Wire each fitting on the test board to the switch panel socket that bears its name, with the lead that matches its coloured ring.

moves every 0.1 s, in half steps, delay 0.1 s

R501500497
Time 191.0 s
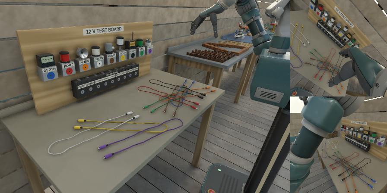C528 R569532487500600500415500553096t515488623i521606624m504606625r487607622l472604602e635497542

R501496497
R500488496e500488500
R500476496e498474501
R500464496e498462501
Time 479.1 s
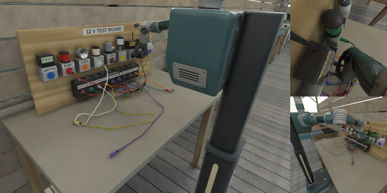C528 R483588563441580491558549565000t518536606i519556608m507545563r490543556l478542550e570516517

R494494502500502500500t506529477
R491492505
R488492504
R485490507
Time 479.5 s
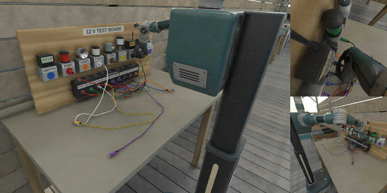C528 R482588563442581491559549564000t518536606i518557608m507545563r490543556l478542550e569516517

R485490507
R482490506
R481490508
R479490509t505528477
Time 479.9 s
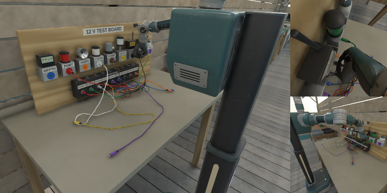C528 R482588564442581491559549564000t517537606i518558608m507545563r490543556l478542550e567517517

hold
hold
hold
R488492501
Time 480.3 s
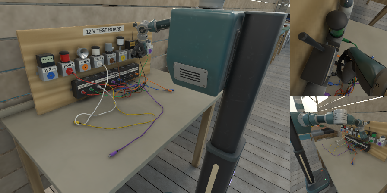C528 R481588564442581492559549564000t515538605i518559608m507545563r490543556l478542550e566517517

R494494499
R502494499
R506496495
R509496495
hold
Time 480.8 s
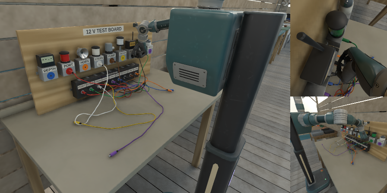C528 R481588564441580492558549564000t516538605i518559608m507545563r490543556l478542550e567516517

R506496495t505524481i507472478
Rt505526478i507470475
hold
R502496496 B500500500
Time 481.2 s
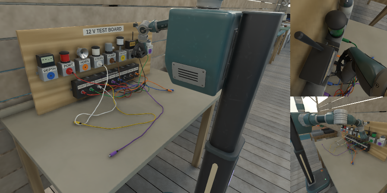C528 R481588564441580491558550565000t517538606i518558608m507545563r490543556l478542550e568516517

hold
hold
hold
Rt503520486i505477484
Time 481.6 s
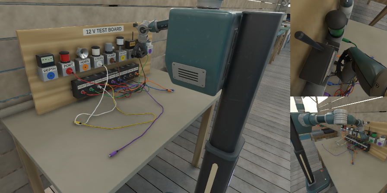C528 R481588564441581491558549565000t517538605i519558608m507545563r490543556l478542550e568516517

Rt501507497i501492497
Rt500499500i500501500
hold
Rt500499499i500502499
Rt500498499i500502499
Rt500493500i499505499m500499502r500499502l500499501
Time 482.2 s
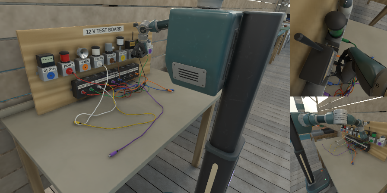C528 R481588564441580491558550564002t517536606i518560609m507545563r490543556l478542550e568516517

Rt500493501i499506499m500499506r500498504l500499503
Ri499503500r500499503l501498506
Rm500500506r500499506l501500504
R505496496t500497500i500501500m500500506l500500502
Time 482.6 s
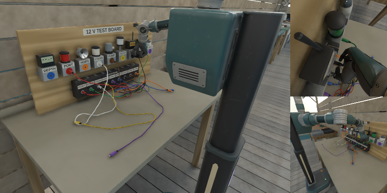C528 R481588564441580491558549565011t517529606i517566608m507544568r490541559l478540554e568516517

R522484493r500499505l500500502
R542470485r500500502
R559460471i500501500r500500502
R569460456m500500501l501500502
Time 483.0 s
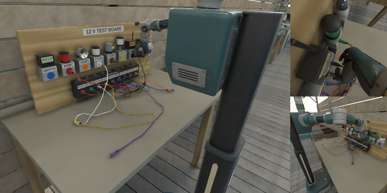C528 R484586564441580491558549565014t517526606i517567608m507544573r490540565l478540557e573515516

R570470443
R566482435
R560488437l500499501
R554488442
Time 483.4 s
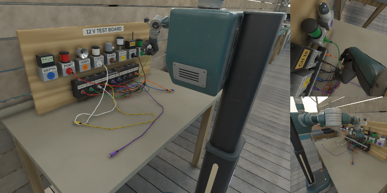C528 R500579553441580492558550564014t517526606i517568608m507544574r490540566l479540559e591515513

R541490455
R528494468
R514498482
R504498492
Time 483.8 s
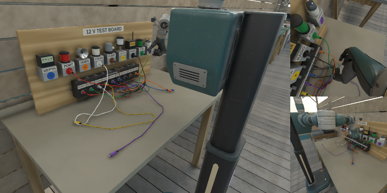C528 R509577543441580492558550564014t517526606i517568608m507544574r490540566l478539560e602517509

hold
hold
B500499500
B500493499
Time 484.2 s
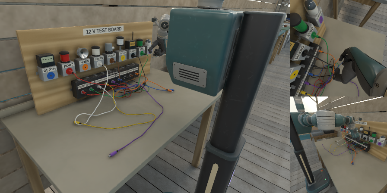C528 R510577543441580491558550564014t517526606i517568608m507544574r490540566l478539560e602518509

B500483497
B500472494
B500464492
B500461492
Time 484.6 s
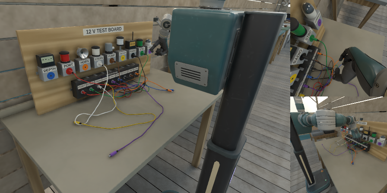C528 R514577548441580492559550564014t517526606i517568608m507544574r490540566l478539560e607518513

B500464493
B500471495
B500481496
hold
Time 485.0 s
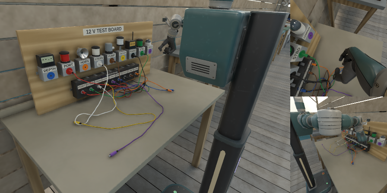C528 R528577562441580493560550562014t517526606i517568608m507544574r490540566l478539560e619518524

hold
hold
R502506493502512499500 B500499500
R509516492503526497500
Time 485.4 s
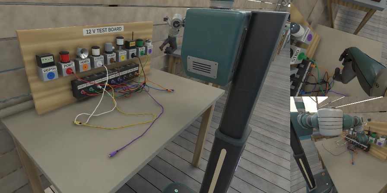C528 R528577562441580493560550563014t517526606i517568608m507544574r490540566l478539560e620517525

R510524487505540496500
R507526481505548493500
R502526475506552492500
R502526477505554491500
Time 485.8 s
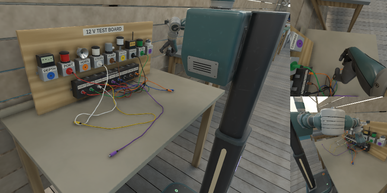C528 R531581561444582511576546546014t517526606i517568608m507544574r490540566l478539560e617518528

R503528479504554489500
R505530481502554490500
R505530481502554490500e439498517
R505528481502554490500
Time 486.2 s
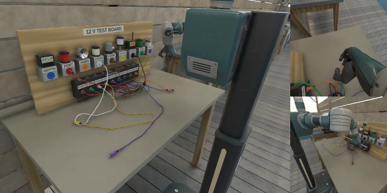C528 R532587558459585533591539515014t517526606i517568608m507544574r490540566l478539560e606518532

R503526482499554490500
R503528482499554490500
R501528483499554490500
R503528482497554490500
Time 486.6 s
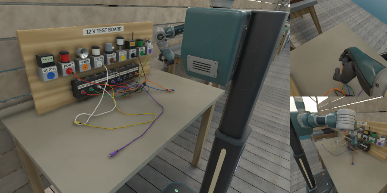C528 R534593555481587546592532478014t517526606i517568608m507544574r490540566l478539560e593519534

R501528483495554491500
R503528485495554491500
R503528485495552491500
R504528486494552492500
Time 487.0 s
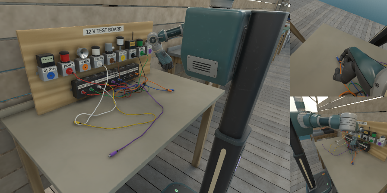C528 R535600552506588547578525443014t517526606i517568608m507544574r490540566l478539560e584523535

R503528487492552494500e473520499
R504528486492554494500e477518498
R504528486492554494500
R505528488491552495500
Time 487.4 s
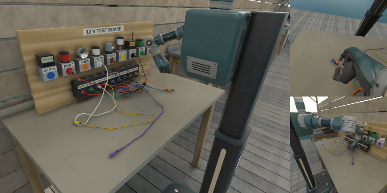C528 R536605550525589537556518419014t517526606i517568608m507544574r490540566l478539560e578528535

R504530489492552496500
R507528489492552496500
R507528489490554498500
R506528492490554501500
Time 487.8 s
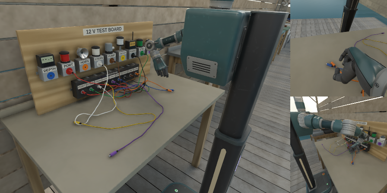C528 R538613547542589516516510402014t517526606i517568608m507544574r490540566l478539560e576533534

R503528495490552501500
R499528498490550501500
R490536501491546502500
R485542504493538501500
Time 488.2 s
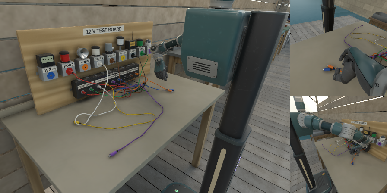C528 R539619545544589493478503403014t517526606i517568608m507544574r490540566l478539560e578539533

R481544503496522501500
R482540500
R490524498
hold
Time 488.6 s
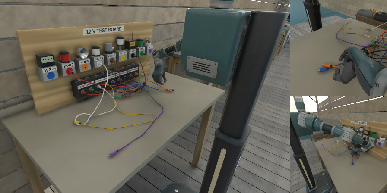C528 R535628546541589481460499408014t517526606i517568608m507544574r490540566l478539560e572546530

hold
hold
hold
hold
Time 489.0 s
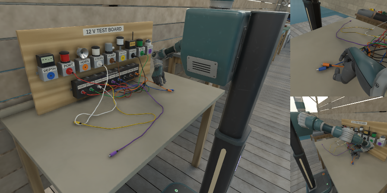C528 R535629546541589482461499408014t517526606i517568608m507544574r490540566l478539560e571547530

R500498497
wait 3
R514502491t500501500i500499500
R524506485500498500500t500504499i500497499m500500499r500500499l501500499
R536508480500496500500t500502500i500498500m499500500r500499500l501500500
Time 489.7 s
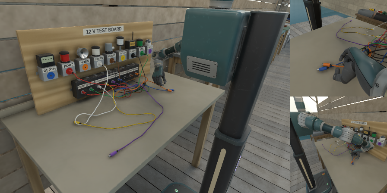C528 R536630546541589482461499408014t517526606i517567608m507544574r490540566l478539560e572547530

R538510476503494500500t500502499i500498499r501500500
R540512477t501505498i501494498m500500498r500500498l500501498
R539512478500496500500t500499500i500499500m500500501r500501500l500501500
R536516478500496500500t501503499i501496499m500500499r500500499l500500499
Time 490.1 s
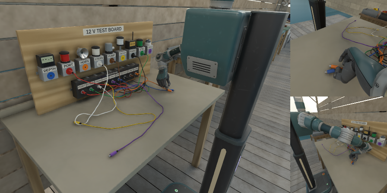C528 R544632542542589484464500407007t517531605i518563606m506543573r490540565l479539558e581546531

R532520479500494500500t500498502i500502502m500500501r500500501l500500501
R522524486m500500501
R511524491500498500500l500500501
R503520495
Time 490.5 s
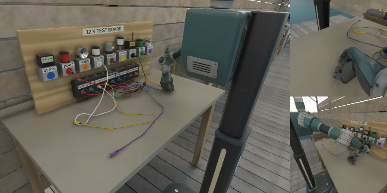C528 R550637539542589485467500406009t518530606i518564608m506543574r490540565l479540559e585546531

R499514496
R499512493
R495512488t497498501
R493510485t495498502
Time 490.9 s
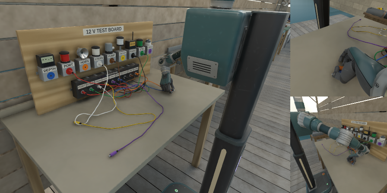C528 R550638538542590486467501406008t521530605i518565608m506543574r490540566l478539559e584548530

R487508485t494498502
R482508491
R479508497t492499501
R479508502t491499501
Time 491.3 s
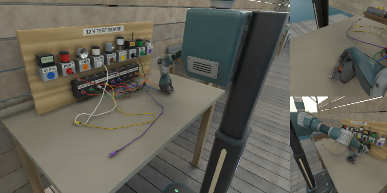C528 R548638536543589486467501406010t522529606i518565608m506543574r490540566l478539559e584548530

R480508504t490499501
R487508503
Rt490500501
hold
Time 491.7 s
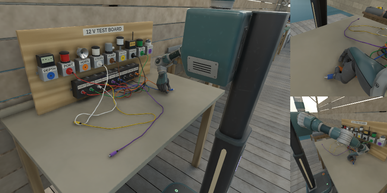C528 R543638538542590487467502406010t517529606i518565608m506543574r490540566l478539559e580549530

hold
Rt497499501
hold
Rt499499501
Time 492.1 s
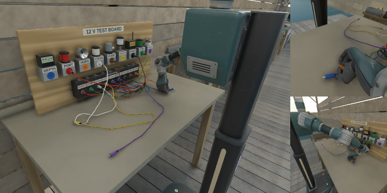C528 R543639538542590486467501405009t511530606i518565608m506543574r490540566l478539559e579549530

Rt501499501
Rt504497501i499502499
R503492497t505495501i499503499
R503478497500502500500t506495501
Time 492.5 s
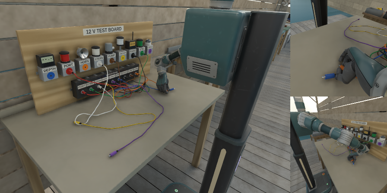C528 R543639537542590486468500405011t513528607i518566608m506543574r490540566l478539559e579549530

R495466504498510501500t505496500
R486460512497520500500t502499499
R474470519497524500500t500501499
R465484527498524501500
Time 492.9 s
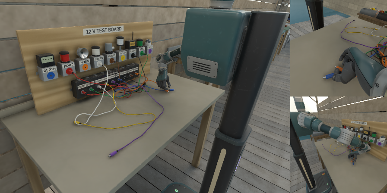C528 R542633539541589481459499409016t518524607i517568607m506543574r490540566l478539559e582547531

R464494528498522501500
R471498524499520498500t500501500
R482498513500512500500
hold
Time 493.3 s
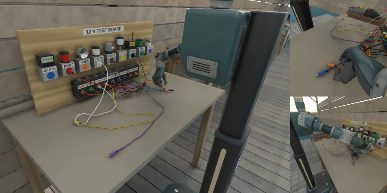C528 R534632545537589474445499416014t517526606i517568607m506543574r490540566l478539559e575549530

hold
R502498496500500500500
hold
hold
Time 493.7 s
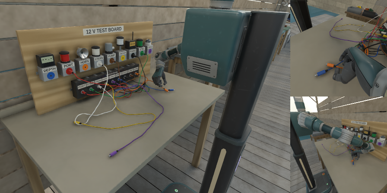C528 R534631545537589474445498417014t517526606i517568607m506543574r490540566l478539559e575549530

R511500491506500508500
R520502483513500515500t500503499i500497499m500500499e566474510
R527510480519500523500t500502500i500498500m500501500
R523516481520498527500t500503499i500498499m500500499
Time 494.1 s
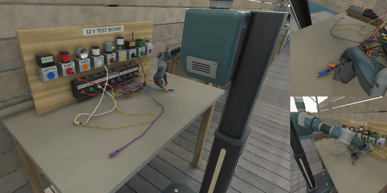C528 R537632544530593479445499417012t518527606i517566607m506543574r490540566l478539559e582546531

R515520487518498524500t500506498i501494498m500500497r500500497l501500498
R506520492513500518500t499500500i500499500m500500501r500500501l501500500
R502518496509500511500t500503499i500496499m500500499r500500499l500500499
R500514497504500505500t500497502i499503502m500500502r500500502l500500501
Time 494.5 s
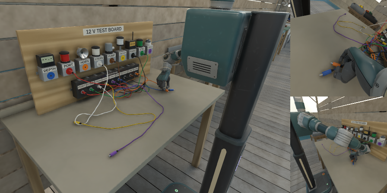C528 R539637542515598490446500416007t517531605i518563606m506543573r490540565l479539559e595543531

hold
Rt500497501
R500498497i500501500
Rt500505500i501495500
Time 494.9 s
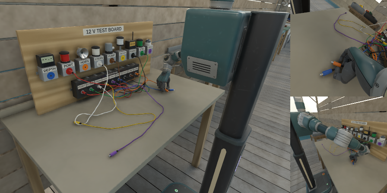C528 R539639542514599491446500416011t517529606i517565608m506543574r490540566l479539559e595544531

Rt500505500
Ri500495500
Ri500495500
Rt500501500i500495500
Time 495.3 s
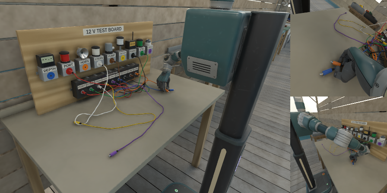C528 R539639542514599491446500416004t517533606i518561608m506543574r490540566l479539559e595544531

Rt500502500i501495500
Rt501501499i501497498
Rt501506497i501493496m500500498r500500497l500500498
Rt501511495i502489494m500500497
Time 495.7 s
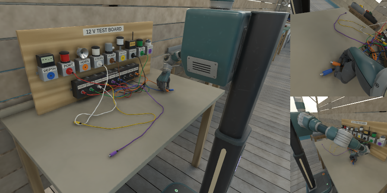C528 R539639542514599491446500416002t518533607i519557608m506543574r490540566l479539559e595544531

Rt501511494i502489494m500500497r500500497l501500497
Rt501511494m500500497r500500497
Ri502489494m500500497r500500497l501501498
Rm500500497r500500497l500500498
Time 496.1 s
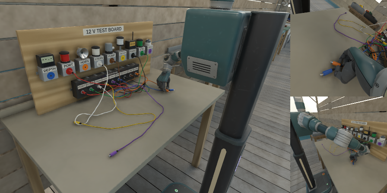C528 R539639542514599491446500416001t518534606i519556608m506543570r490540562l479539556e595544531

Rm500500497r500500497l500500498
hold
Rm500500497r500501497l500501498
hold
hold
